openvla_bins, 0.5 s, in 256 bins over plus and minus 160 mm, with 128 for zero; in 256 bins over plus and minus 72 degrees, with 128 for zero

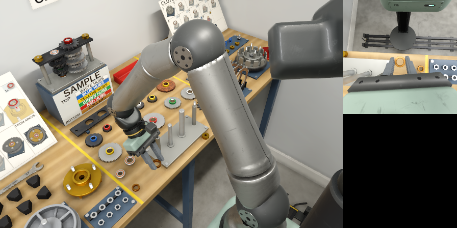R -48 153 897, 44 80 40, -56 59 -58, 30. Base. Camera 816, -3 -72 -70

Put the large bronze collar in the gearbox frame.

170 43 140 128 134 134 43 128 128 128
